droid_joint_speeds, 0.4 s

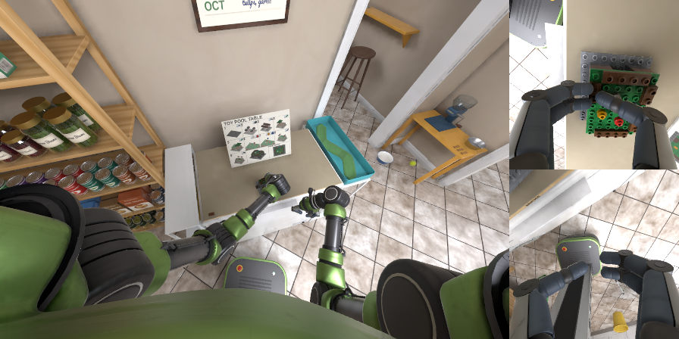R joints 8 -9 109 41 -103 90, 400 -198 119, 0 0 -100, 0 -100 0, 15, tips 0 -17 129, 12 16 131, -12 16 131. L joints -36 14 74 -40 -70 -109, 529 -20 68, 5 2 -100, 89 44 5, 3, tips 0 10 130, 12 -10 130, -12 -10 130. Torso joints 804. Base. Camera 99 8 947, 54 7 -84, 13 -99 0

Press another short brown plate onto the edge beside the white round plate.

[0.00, -0.01, 0.01, 0.00, 0.00, 0.00, 0.88, 0.000, 0.000, 0.000, 0.000, 0.000, 0.000, 0.000, 0.000, 0.000, 0.01, -0.05, 0.15, 0.02, -0.06, -0.07, 0.94, 0.000, 0.034, 0.016, 0.000, -0.024, 0.004, 0.000, -0.027, 0.010, 0.000, 0.000, 0.000, 0.000]
